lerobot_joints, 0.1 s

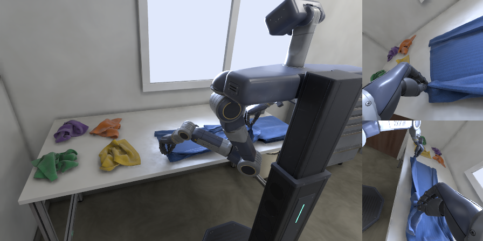R joints 79 58 -91 134 75 -74 -15, 306 -125 974, 1 2 -100, 41 91 2, 0, tips 15 43 125, 22 54 126, 5 54 128, -13 47 122, -28 49 109. L joints 79 -25 -36 125 4 -65 -28, 354 336 854, 9 5 -99, -91 -41 -10, 0, tips 13 -44 124, 22 -53 126, 1 -51 125, -12 -47 122, -28 -49 110. Torso joints 602. Base. Camera -480 598 1491, 83 -32 -46, -34 -94 4
{"right_j1.pos": 79.2, "right_j2.pos": 58.1, "right_j3.pos": -91.1, "right_j4.pos": 134.0, "right_j5.pos": 75.2, "right_j6.pos": -73.8, "right_j7.pos": -14.9, "right_grip.pos": 0, "right_thumb_x.pos": 15.2, "right_thumb_y.pos": 42.6, "right_thumb_z.pos": 125.2, "right_index_x.pos": 22.2, "right_index_y.pos": 54.3, "right_index_z.pos": 125.9, "right_middle_x.pos": 4.8, "right_middle_y.pos": 53.6, "right_middle_z.pos": 127.7, "right_ring_x.pos": -12.7, "right_ring_y.pos": 47.0, "right_ring_z.pos": 122.0, "right_little_x.pos": -27.8, "right_little_y.pos": 49.1, "right_little_z.pos": 108.9, "left_j1.pos": 79.5, "left_j2.pos": -24.9, "left_j3.pos": -36.1, "left_j4.pos": 125.1, "left_j5.pos": 4.0, "left_j6.pos": -65.1, "left_j7.pos": -27.5, "left_grip.pos": 0, "left_thumb_x.pos": 13.1, "left_thumb_y.pos": -44.5, "left_thumb_z.pos": 124.0, "left_index_x.pos": 21.9, "left_index_y.pos": -52.9, "left_index_z.pos": 126.4, "left_middle_x.pos": 1.3, "left_middle_y.pos": -50.9, "left_middle_z.pos": 125.1, "left_ring_x.pos": -12.3, "left_ring_y.pos": -47.0, "left_ring_z.pos": 121.9, "left_little_x.pos": -27.8, "left_little_y.pos": -49.1, "left_little_z.pos": 109.6, "t1.pos": 601.8, "forward.pos": 0.0, "left.pos": 0.0, "turn_left.pos": 0.0}

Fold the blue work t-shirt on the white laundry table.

{"right_j1.pos": 80.9, "right_j2.pos": 58.0, "right_j3.pos": -91.7, "right_j4.pos": 136.1, "right_j5.pos": 75.0, "right_j6.pos": -74.2, "right_j7.pos": -14.3, "right_grip.pos": 0, "right_thumb_x.pos": 21.5, "right_thumb_y.pos": 88.3, "right_thumb_z.pos": 97.0, "right_index_x.pos": 18.7, "right_index_y.pos": 29.9, "right_index_z.pos": 113.2, "right_middle_x.pos": 5.0, "right_middle_y.pos": 35.7, "right_middle_z.pos": 117.8, "right_ring_x.pos": -12.7, "right_ring_y.pos": 47.4, "right_ring_z.pos": 121.6, "right_little_x.pos": -27.7, "right_little_y.pos": 49.0, "right_little_z.pos": 108.9, "left_j1.pos": 79.5, "left_j2.pos": -24.7, "left_j3.pos": -36.0, "left_j4.pos": 125.0, "left_j5.pos": 4.3, "left_j6.pos": -65.2, "left_j7.pos": -27.7, "left_grip.pos": 0, "left_thumb_x.pos": 21.4, "left_thumb_y.pos": -85.6, "left_thumb_z.pos": 97.9, "left_index_x.pos": 18.1, "left_index_y.pos": -25.2, "left_index_z.pos": 112.3, "left_middle_x.pos": 4.8, "left_middle_y.pos": -39.5, "left_middle_z.pos": 118.8, "left_ring_x.pos": -12.4, "left_ring_y.pos": -47.0, "left_ring_z.pos": 121.9, "left_little_x.pos": -27.8, "left_little_y.pos": -49.9, "left_little_z.pos": 109.5, "t1.pos": 601.8, "forward.pos": 0.1, "left.pos": -0.1, "turn_left.pos": 0.0}
